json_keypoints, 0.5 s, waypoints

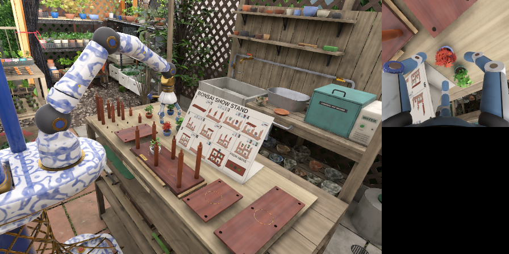R 578 43 124, 1 -1 -100, 92 39 0, 83, tips 0 -50 147, 43 24 147, -43 25 147. Base. Camera -54 -847 640, 60 66 -46, 77 -64 8
{"arm": {"points": [577.7, 44.2, 243.6, 530.8, 22.6, 123.5, 626.1, 62.5, 123.7], "thumb": [0.0, -49.7, 147.0], "index": [43.3, 24.4, 147.0], "middle": [-42.8, 24.7, 146.9]}, "base": [0.0, 0.0, 0.000]}

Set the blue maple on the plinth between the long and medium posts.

{"arm": {"points": [575.9, 47.1, 218.5, 530.8, 22.4, 98.3, 626.2, 62.8, 98.9], "thumb": [0.0, -50.2, 147.1], "index": [43.6, 24.6, 147.0], "middle": [-42.8, 24.7, 147.1]}, "base": [0.0, -0.1, 0.000]}
